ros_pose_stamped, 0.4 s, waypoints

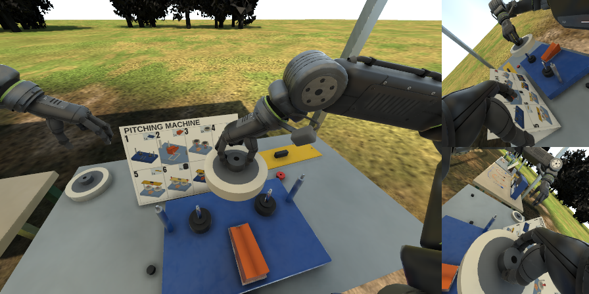R 366 -77 298, 0 0 -100, 34 94 0, 35, tips 13 14 105, 20 62 105, 5 62 105, -8 35 47, -18 35 43. L 464 278 309, 0 0 -100, -17 99 0, 70, tips 13 2 104, 20 -81 105, 5 -80 105, -8 -34 56, -18 -33 50. Base. Camera 138 -11 544, 74 -10 -66, -13 -99 0
right_pose: {position: {x: 0.3658, y: -0.0768, z: 0.2977}, orientation: {x: 0.173, y: 0.985, z: 0.000, w: 0.000}}
right_gripper: {position: 0.0349}
right_thumb: {thumb_x: 0.0128, thumb_y: 0.0145, thumb_z: 0.1047}
right_index: {index_x: 0.0197, index_y: 0.0622, index_z: 0.1053}
right_middle: {middle_x: 0.0053, middle_y: 0.0617, middle_z: 0.1053}
right_ring: {ring_x: -0.0081, ring_y: 0.0353, ring_z: 0.0474}
right_little: {little_x: -0.0184, little_y: 0.0350, little_z: 0.0431}
left_pose: {position: {x: 0.4640, y: 0.2779, z: 0.3093}, orientation: {x: 0.084, y: -0.996, z: 0.000, w: 0.001}}
left_gripper: {position: 0.0704}
left_thumb: {thumb_x: 0.0127, thumb_y: 0.0024, thumb_z: 0.1042}
left_index: {index_x: 0.0200, index_y: -0.0807, index_z: 0.1053}
left_middle: {middle_x: 0.0054, middle_y: -0.0805, middle_z: 0.1051}
left_ring: {ring_x: -0.0085, ring_y: -0.0338, ring_z: 0.0557}
left_little: {little_x: -0.0181, little_y: -0.0331, little_z: 0.0503}
base: {forward: 0.0000, left: 0.0000, turn_left: 0.000}

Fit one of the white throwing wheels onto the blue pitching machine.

right_pose: {position: {x: 0.3652, y: -0.0787, z: 0.2996}, orientation: {x: 0.174, y: 0.985, z: 0.001, w: 0.000}}
right_gripper: {position: 0.0201}
right_thumb: {thumb_x: 0.0150, thumb_y: 0.0429, thumb_z: 0.0964}
right_index: {index_x: 0.0187, index_y: 0.0466, index_z: 0.1015}
right_middle: {middle_x: 0.0043, middle_y: 0.0470, middle_z: 0.1002}
right_ring: {ring_x: -0.0082, ring_y: 0.0354, ring_z: 0.0472}
right_little: {little_x: -0.0179, little_y: 0.0343, little_z: 0.0437}
left_pose: {position: {x: 0.4634, y: 0.2758, z: 0.3100}, orientation: {x: 0.084, y: -0.996, z: -0.001, w: 0.000}}
left_gripper: {position: 0.0700}
left_thumb: {thumb_x: 0.0128, thumb_y: 0.0028, thumb_z: 0.1040}
left_index: {index_x: 0.0200, index_y: -0.0805, index_z: 0.1053}
left_middle: {middle_x: 0.0054, middle_y: -0.0803, middle_z: 0.1051}
left_ring: {ring_x: -0.0086, ring_y: -0.0341, ring_z: 0.0551}
left_little: {little_x: -0.0179, little_y: -0.0332, little_z: 0.0503}
base: {forward: 0.0093, left: -0.0538, turn_left: -0.150}
